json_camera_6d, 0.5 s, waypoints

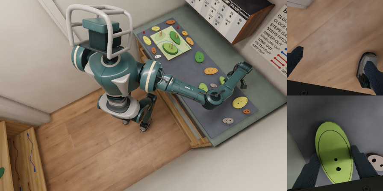R 587 -75 991, 9 38 92, -91 41 -8, 55. L -388 -84 1624, 8 37 92, 93 31 -20, 110. Base. Camera 1773, -8 -38 -92
{"right": {"position": [0.587, -0.075, 0.991], "rotation": [0.410, 0.828, -0.383, -0.908, 0.412, -0.083], "gripper": 0.055}, "left": {"position": [-0.388, -0.084, 1.624], "rotation": [0.361, -0.875, 0.322, 0.929, 0.309, -0.204], "gripper": 0.110}, "base": [0.000, 0.000, 0.000]}

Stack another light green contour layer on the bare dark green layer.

{"right": {"position": [0.507, -0.201, 0.969], "rotation": [0.903, 0.361, -0.233, -0.421, 0.853, -0.309], "gripper": 0.044}, "left": {"position": [-0.388, -0.084, 1.624], "rotation": [0.361, -0.875, 0.322, 0.929, 0.309, -0.204], "gripper": 0.110}, "base": [0.000, 0.000, 0.000]}
